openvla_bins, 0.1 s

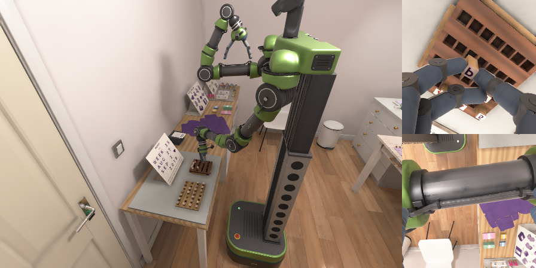R 217 -461 1115, 4 83 55, -98 -9 20, 126, tips 0 -75 146, 12 74 147, -12 74 147. L 16 197 1414, 1 78 63, 27 60 -75, 0, tips 0 13 145, 12 -11 144, -12 10 129. Base. Camera 1831, -3 -83 -56

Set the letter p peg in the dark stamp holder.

128 128 128 128 128 128 255 128 128 128 128 128 128 128 128 128 128 131 130 120 132 126 1 128 128 128 128 128 128 128 128 128 128 128 128
